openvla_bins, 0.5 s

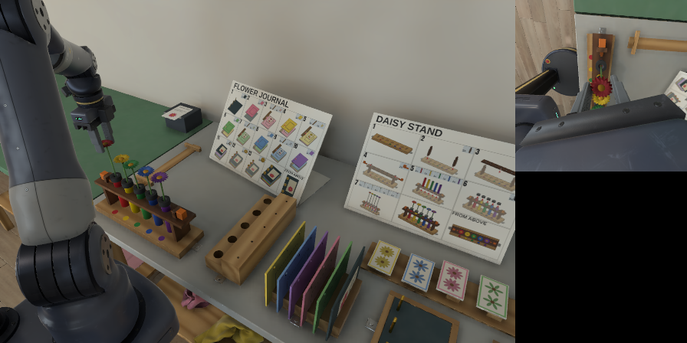R -417 -76 919, 1 80 60, 22 -59 78, 37. Base. Camera 727, -2 -80 -60

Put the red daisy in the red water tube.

128 149 144 128 128 128 85 128 128 128
